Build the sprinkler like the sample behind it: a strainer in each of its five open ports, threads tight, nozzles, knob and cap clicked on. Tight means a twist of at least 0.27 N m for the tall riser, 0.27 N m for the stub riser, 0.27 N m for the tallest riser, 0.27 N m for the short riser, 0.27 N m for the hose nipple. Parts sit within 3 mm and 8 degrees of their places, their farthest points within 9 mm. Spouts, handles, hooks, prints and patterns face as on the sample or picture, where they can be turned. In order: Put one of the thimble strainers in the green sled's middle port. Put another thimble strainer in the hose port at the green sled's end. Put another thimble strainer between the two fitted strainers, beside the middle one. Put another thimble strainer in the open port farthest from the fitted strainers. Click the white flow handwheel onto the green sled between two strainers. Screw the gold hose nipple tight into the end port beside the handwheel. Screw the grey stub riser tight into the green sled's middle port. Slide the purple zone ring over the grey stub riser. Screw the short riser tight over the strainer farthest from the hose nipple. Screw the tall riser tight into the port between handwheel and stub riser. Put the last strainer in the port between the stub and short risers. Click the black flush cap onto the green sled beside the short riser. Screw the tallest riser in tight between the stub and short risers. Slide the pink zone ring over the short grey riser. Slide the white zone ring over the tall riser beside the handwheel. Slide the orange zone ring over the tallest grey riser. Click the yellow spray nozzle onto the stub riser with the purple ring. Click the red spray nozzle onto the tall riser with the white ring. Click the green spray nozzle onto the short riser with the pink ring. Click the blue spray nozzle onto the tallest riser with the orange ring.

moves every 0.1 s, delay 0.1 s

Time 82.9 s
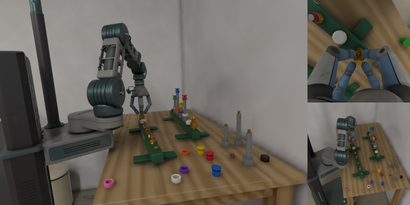C510 R479557508500600500464500593026t500477657i522500657m500523657r478500657e464458446

R500500499500445500500
R500500500500444500500
R500500500500444500500e499501499
R499500500500445500500
R499499499500445500500
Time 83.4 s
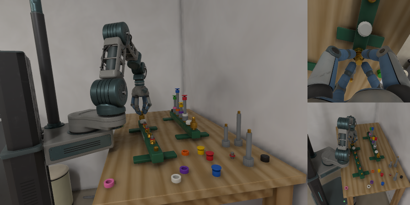C510 R479557508499600500403500526026t500477657i522500657m500523657r478500657e464458446

R501500501501444500500
R501501500500444500500t500505500i495500500m500496500r505500500
R500499500500445500500
R499499500500449500500t500505500r505500500
R500500500500468500500t500505500i495500500m500496500r505500500
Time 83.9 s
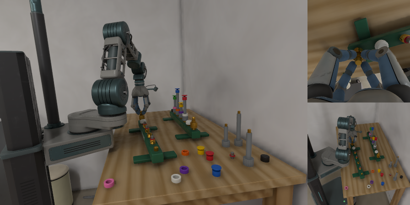C510 R479556508500600500429499430020t500481657i519500657m500520657r481500657e465457446

R500500500500492500500t500505500i495500500m500496500r505500500
R500500500500521500500t500501500i495500500m500496500r505500500
R500500500500544500500i500500499m500496501r500500499e498503498
R500501499500554499500t500505498i494500497m500495498r507500497
R500501499500556499500t500513494i483500491m500485492r517500491
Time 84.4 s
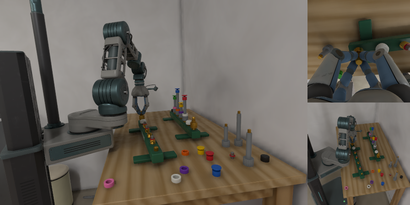C510 R479556508499600500426499433013t500484658i516500658m500516658r484500658e465457446

R500501500500556500500t500519489i475500484m500477484r527500483
R500500500500556500500t500520488i473500483m500475483r529500481
R500500500500556500500t500519489
R500499500500555500500r528500482e498503498
R500499500500555500500
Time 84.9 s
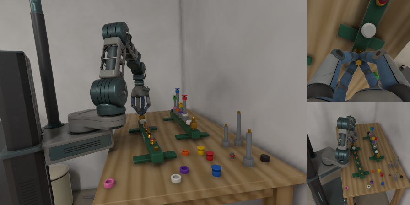C510 R479557508500600500405500531009t500486657i513500657m500514657r486500657e464457446

R500499500500556500500
R501499500500556500500
R501499500500556500500
R501499500500556500500e498503498
R501499500500555500500
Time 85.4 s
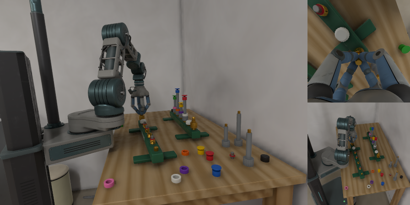C510 R479557508500600500479500598009t500486657i513500657m500514657r486500657e464458446

R501499500501555500500
R501499500501556500500
R501499499501556500500
R501499499500556500500e498504498
R501499499500556500500
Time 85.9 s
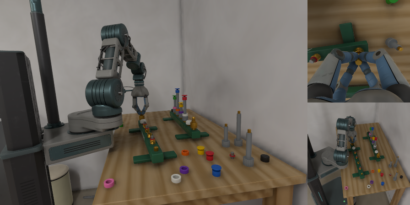C510 R479557508500600500574500567009t500486657i514500657m500514657r486500657e463459445

R500499499500556500500
R500499499500555500500
R500499499500555500500
R500499499501556500500e497503498
R500499499500556500500i474499484r528499482
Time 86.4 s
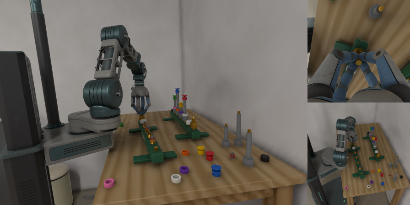C510 R479557508500600500595500470009t500486657i514500657m500514657r486500657e463461445

R500499499500556500500
R501499500500556500500t500518490i474499484m499474483r527499483
R501499499500557499500t500517490i474499483m500473482r527499482e496504498
R501499499500553499500
R501499499500533500500
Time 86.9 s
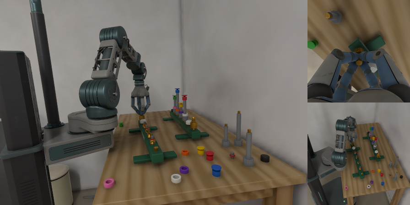C510 R479557508500600500522500402009t500487657i514500657m500515657r486500657e461462445

R501499498500513500500
R500499499500503500500
hold
Rt500513493i479499488m500479488r521499488
Rt500504498i493500497m500493497r507500497
